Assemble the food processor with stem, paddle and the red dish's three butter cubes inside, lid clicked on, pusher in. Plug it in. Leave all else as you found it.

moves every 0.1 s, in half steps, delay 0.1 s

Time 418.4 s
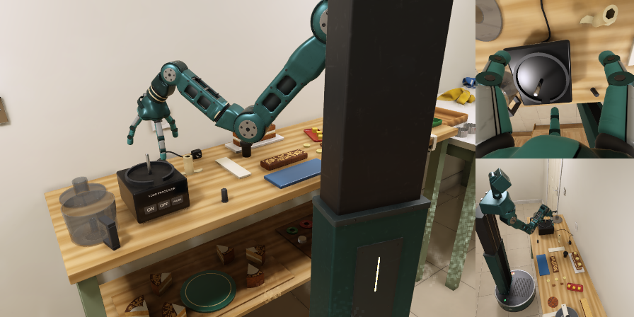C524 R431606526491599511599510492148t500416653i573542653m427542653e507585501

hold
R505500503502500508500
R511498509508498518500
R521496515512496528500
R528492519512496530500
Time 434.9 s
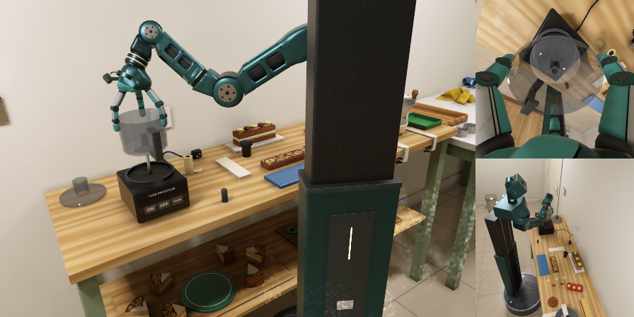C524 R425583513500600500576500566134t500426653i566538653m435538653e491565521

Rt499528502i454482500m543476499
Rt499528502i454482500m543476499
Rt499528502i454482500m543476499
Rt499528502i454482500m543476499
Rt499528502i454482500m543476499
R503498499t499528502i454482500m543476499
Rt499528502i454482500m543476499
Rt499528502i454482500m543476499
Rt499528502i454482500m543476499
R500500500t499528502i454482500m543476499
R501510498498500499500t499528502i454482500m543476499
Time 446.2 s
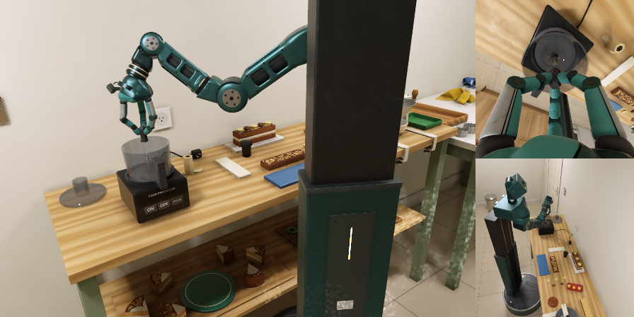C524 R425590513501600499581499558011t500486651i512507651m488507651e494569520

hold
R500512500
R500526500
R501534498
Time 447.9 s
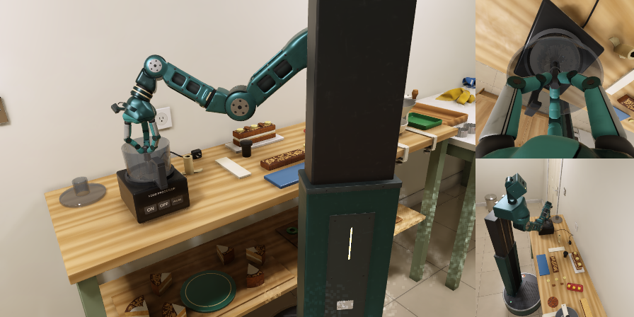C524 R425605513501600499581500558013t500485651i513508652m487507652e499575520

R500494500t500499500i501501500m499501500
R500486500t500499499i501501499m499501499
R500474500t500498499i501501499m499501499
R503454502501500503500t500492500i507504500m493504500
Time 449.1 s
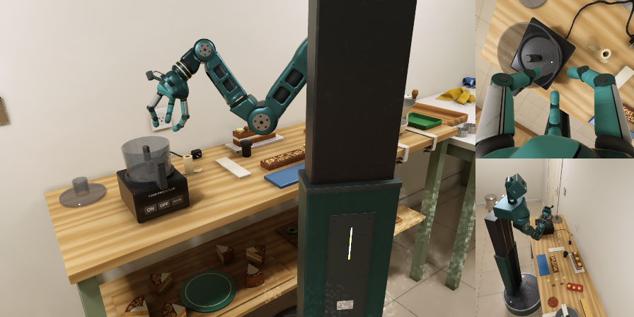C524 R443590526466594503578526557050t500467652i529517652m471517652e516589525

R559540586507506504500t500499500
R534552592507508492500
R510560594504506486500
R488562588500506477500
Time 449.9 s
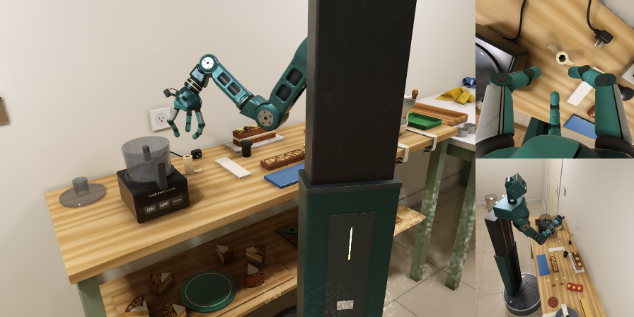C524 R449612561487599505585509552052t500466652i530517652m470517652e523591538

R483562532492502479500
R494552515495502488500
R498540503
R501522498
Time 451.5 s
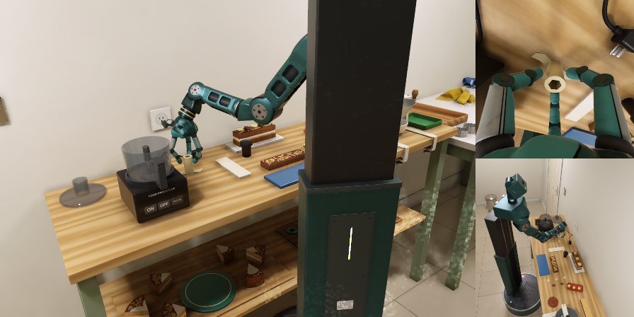C524 R446638566500600500586500551046t500469652i527516652m473516652e519587542

Rt500502500i498499500m503499500
Rt500508500i493496500m508496500
Rt500502500i496498499m504498499
Rt500512496i484491493m516491493
Rt500503500i497498500m503498500
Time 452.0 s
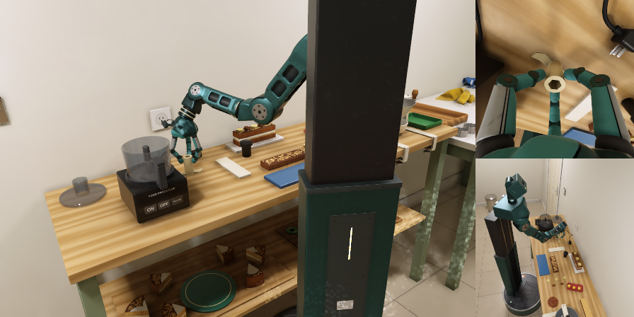C524 R447638566500600500586500551035t500473652i522513652m478513652e519587542

Rt500503501i499499502m498501502
Rt500507497i491495496m509495496
Rt500519490i475486484m524486484
Rt500521489i473484481m527484482
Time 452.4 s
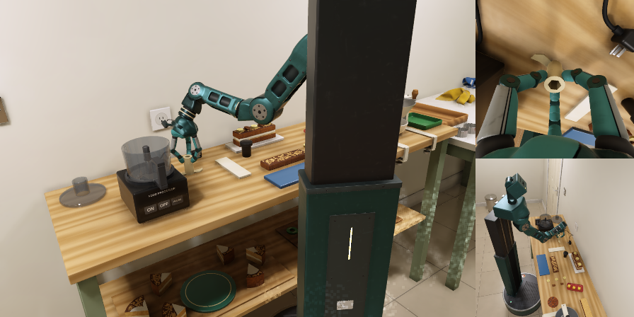C524 R447638566500600500586500551025t500478651i518510651m482510651e519587542

Rt500517491i477487485m523487486
Rt500518491i476486485
Ri476486484m523487486
Rt500519490i475486483m524486485
R500496500i474485482m525486484
R500476500t500520489m526486483
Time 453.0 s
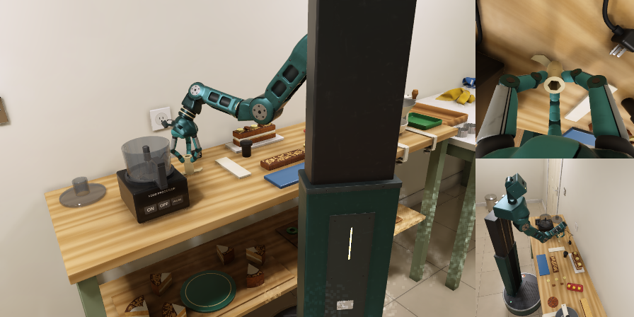C524 R447638566500600500586500551025t500479651i518510650m483510650e519587542

R498452499502500501500t500521489i473484481m526485483
R498426496502500504500i472484480m527485482
R497410494502500508500t500522488i471484479
R494398487505498515500t500523487i470483477m529484480
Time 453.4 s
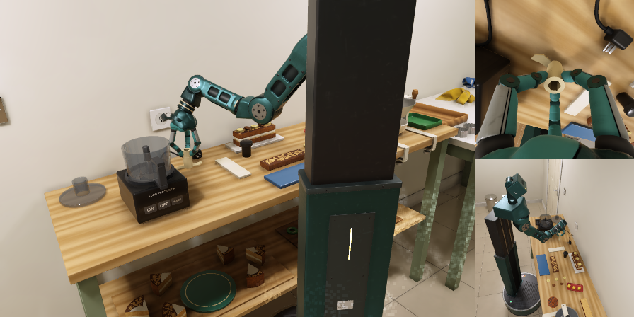C524 R446629566498600501586501551024t500479650i518510650m483510650e518587542

R490394482508498518500t500525485i468481475m531483477
R487394474509500524500m531483477
R483398467509500528500m531483478
R479404457510498531500m531483478
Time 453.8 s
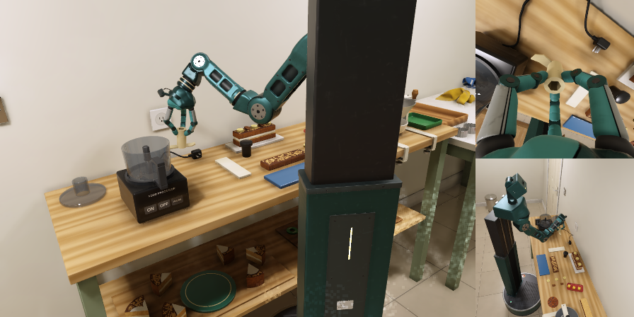C524 R444608563485599506585510552024t500479650i517510650m483510650e517586541

R476408451508498530500
R471414443504498525500
R466420436500496519500
R465428426497496512500
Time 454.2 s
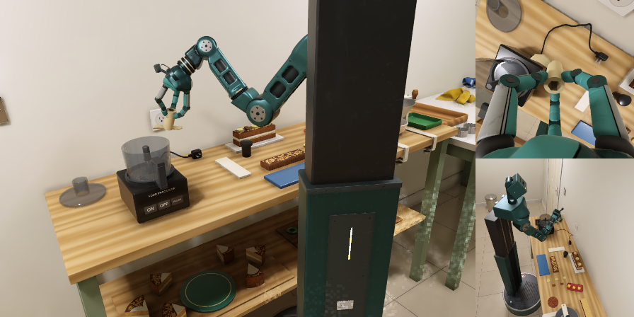C524 R439588553464593510581525554024t500479650i517510650m483510650e515586537

R464438419494496506500
R464450411492496498500
R465462410492494490500
R471478416491496481500
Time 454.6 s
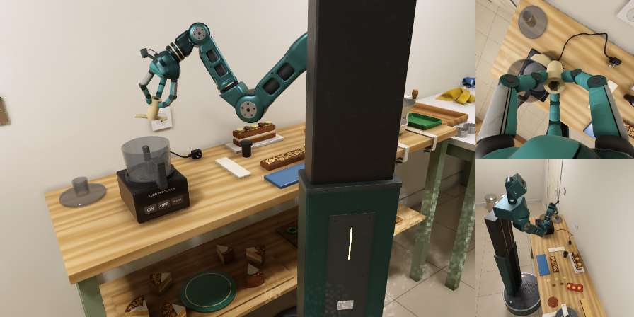C524 R431575536460591506578531555024t500479650i517510650m483510650e506581532

R477492428491496472500i467481474m531483478
R482504440494498466500m531484478
R485514451496498463500m531484478
R489530459497498466500m531484478
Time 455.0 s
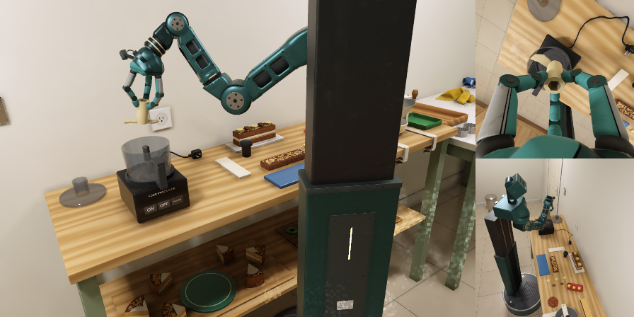C524 R426573519481598500582516556024t500479650i517510650m483510650e493568523

R492542470498498471500m531484479
R497542482500500484500m531484479
R499534495m531484479
R500520500500500500500m531484479
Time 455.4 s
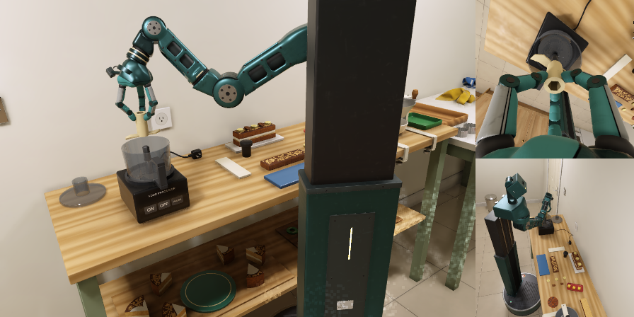C524 R425580513498600500583502556024t500479650i517510650m483510650e491566520

R502508501m531484479
Rm531484479
Rm531484479
Rm531484479
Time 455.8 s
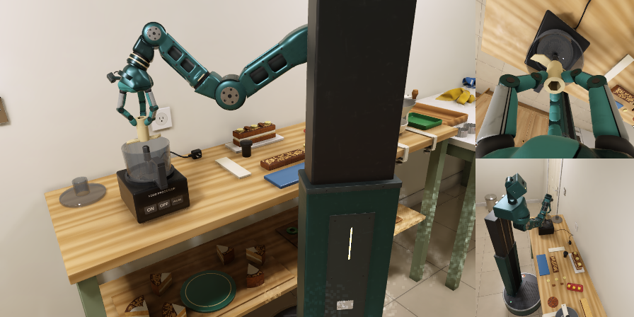C524 R425583513498600500583502556024t500479650i517510650m483510650e492567520

R500504500498494499500m531484479
R500510500498490499500m531484479
R499514502499490497500m531484479
R500516500499490497500m531485479
R500518500i467482473m531485479
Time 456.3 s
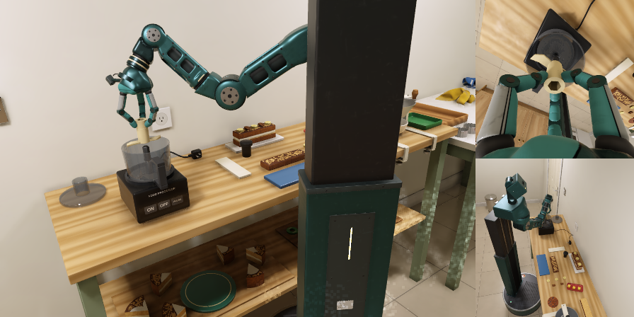C524 R425585513500600499579501561024t500479650i517510650m483510650e492567521

R500520500m531485479
R500524500m531485479
R502530501m531485480
R503540499m531485480
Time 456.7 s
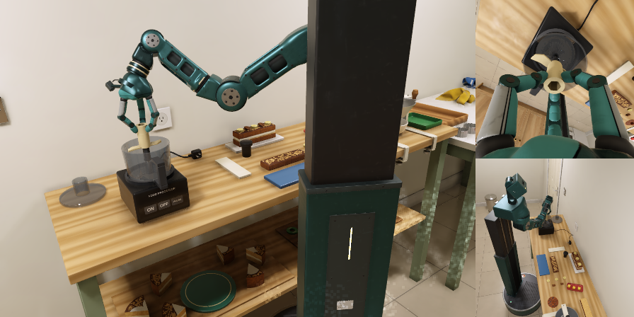C524 R425589513500600499578501563024t500479650i517510650m483510650e493569521

R500548500m531485480
R500554500m531485479
R500556500i467482473m531485479
R502554501m531485480
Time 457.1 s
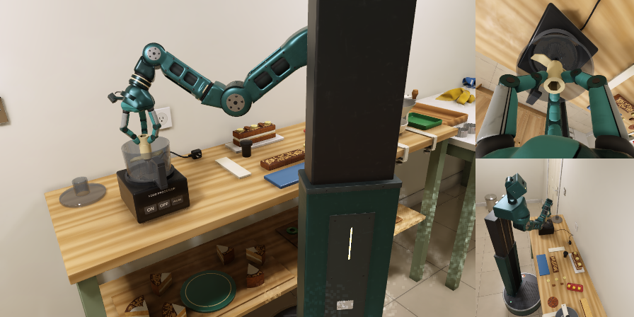C524 R425599513500600499578501563024t500479650i517510650m483510650e497573521

R500546500m531485480
R500534500m531485480
R500522500i467482473m531485479
R500512500i467482473m531485479
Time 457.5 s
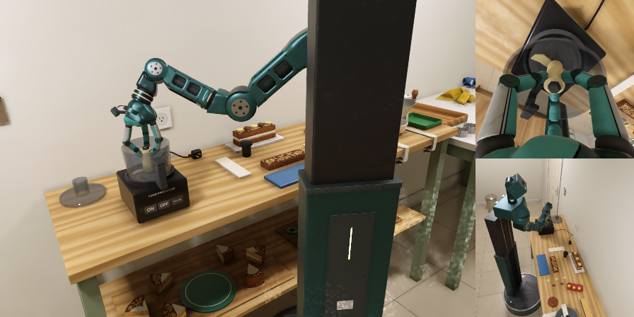C524 R425608513500600499578501563024t500479650i517510650m483510650e500576521

Ri467482473m531485479
Ri467482473m531485479
Rm531485480
Rt500519490i473485482m525489486
R500498500t500507497i490495495m509496496
R500496500t500499500i500500501m500500501
R500496500t500499500i501500500m499500500
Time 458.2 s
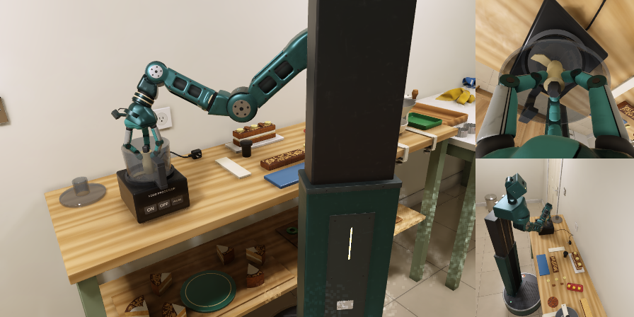C524 R425610513500600499578501563025t500479650i518510650m482510651e500577520

R500494500t500499500i501501500m499501500
R500486500t500498500i501501499m499501499
R500474500t500494500i505503500m494503500
R500450500t500492501i507504501m493504501
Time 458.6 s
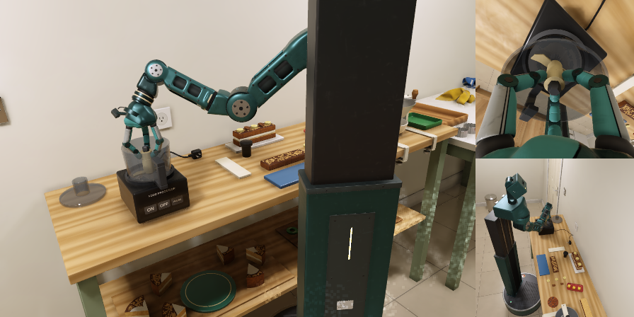C524 R425608513500600499578501563031t500476651i520512651m480512651e499576521

R501430503t500494501
R503418518501502505500t500497501i504502501m496502501
R508420542503504511500t500501501i499500501m501499501
R515436574505506519500t500503501i497498501m503498501
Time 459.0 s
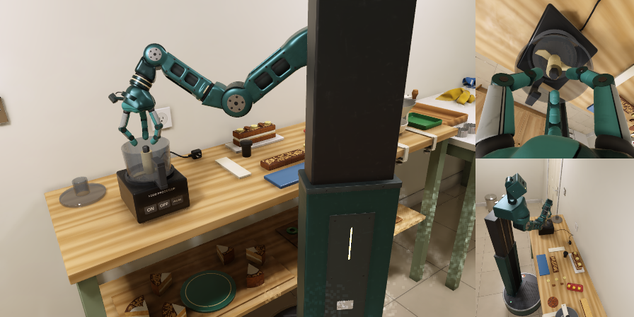C524 R425596514498600499578502562045t500469652i526515652m474515652e496572521

R521458598507508523500t500504500m504498500
R528480610509510524500t500501500i499499500m502499500
R531490609510512522500t500509497i489494496m511493495
R536498609512512519500t500502500i499499500m501499500
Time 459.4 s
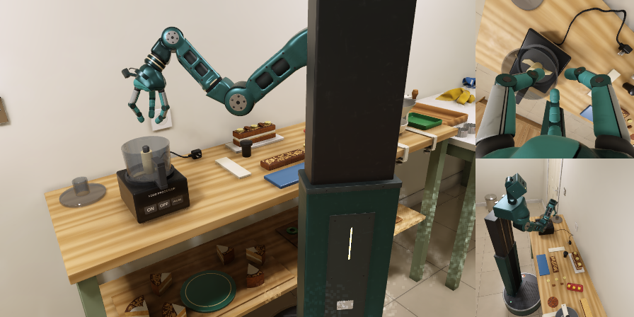C524 R428586533483598504580512558039t500472652i524514653m476514653e500575530

R539502607514512515500t500506498i492495497m508495497
R546508604516512512500t500498502i504502502m496502502
R550510601514512511500t500498501
R555512600514512508500m495503502
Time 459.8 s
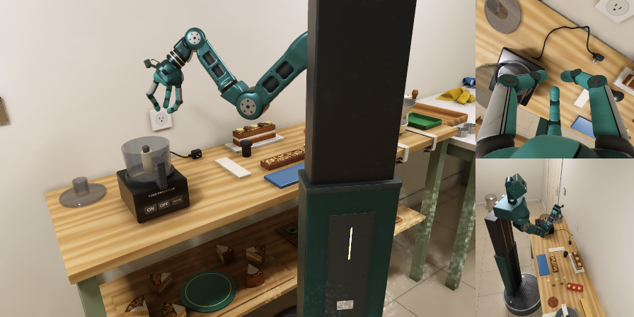C524 R436586556471595515583517552026t500477651i518510651m483510651e510582538

R559514597514514504500
R562518595513514501500
R565518591511514497500
R569520587510514494500
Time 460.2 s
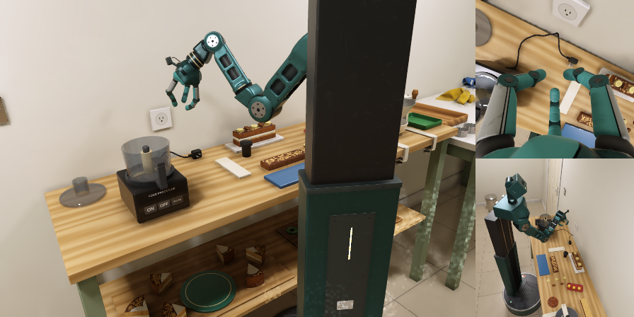C524 R449589579470591528588515545035t500474652i522513653m478513652e521587546

R573520585510514492500
R576522580508514491500
R581522576508514491500
R586524571506514490500
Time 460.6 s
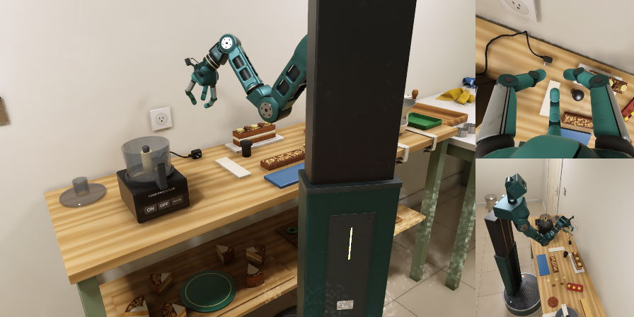C524 R463593595477591535592509538035t500474652i522513653m478513652e527588549

R588526568505512491500
R590526564505512491500
R593528559504514489500
R596528554504514489500
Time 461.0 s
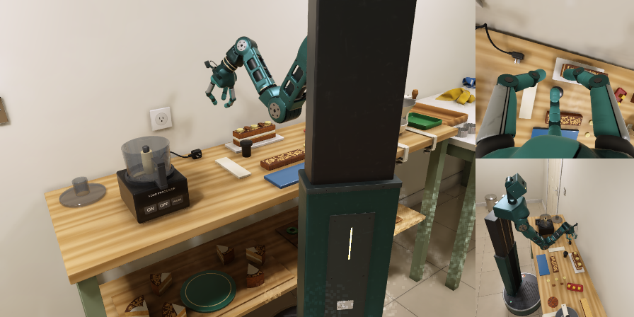C524 R481598610485590540595502530035t500474652i522513653m478513652e535591552

R598528551504514489500
R599528544503514488500
R601530541500514488500
R602532535496514486500
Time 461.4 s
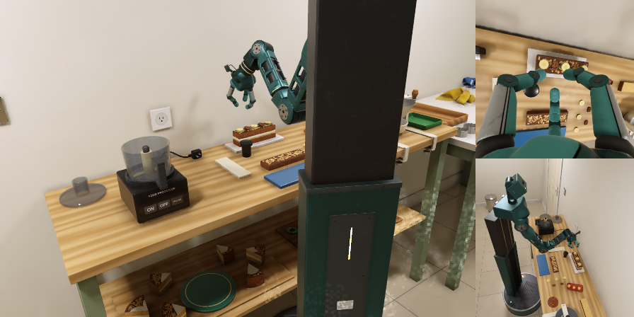C524 R504605622498590544598493519035t500474652i522513653m478513653e546593554

R603532530495512485500
R605532527494512487500
R608534522491512488500
R607534515489514487500
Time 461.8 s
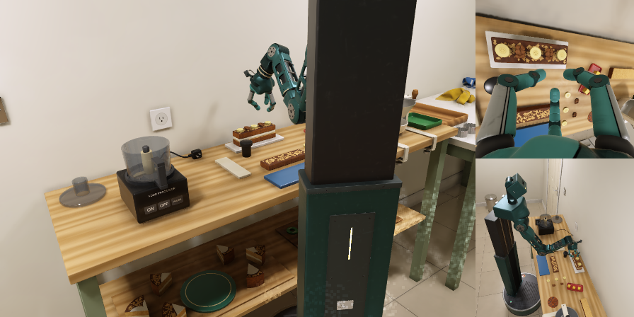C524 R524611628509591540598485511035t500474652i522513653m478513653e551594555

R606536509488512488500
R606536505486512489500
R607538500486512489500
R606540497484512491500
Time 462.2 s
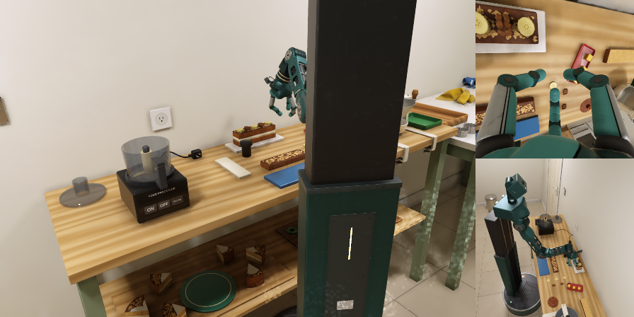C524 R546619630520593531597478504035t500474652i522513653m478513653e558594556

R602542493484510491500
R586540492487508495500
R567538493490508497500
R540536498
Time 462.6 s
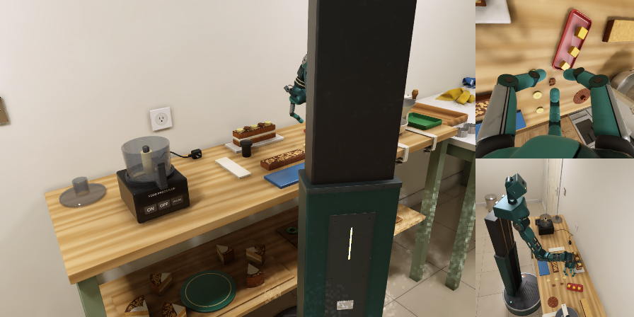C524 R569628629527595518596473500035t500474652i522513653m478513653e566593557

R520532502
R505520503
hold
hold
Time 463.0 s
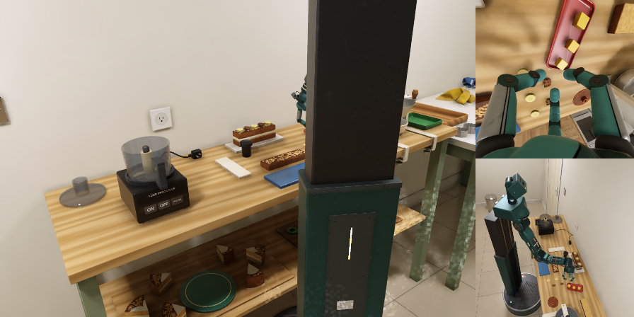C524 R573634629528595517596472499035t500474652i522513653m478513653e567593557

hold
R510512506496506502500
R521526515492512505500
R529534522491516507500
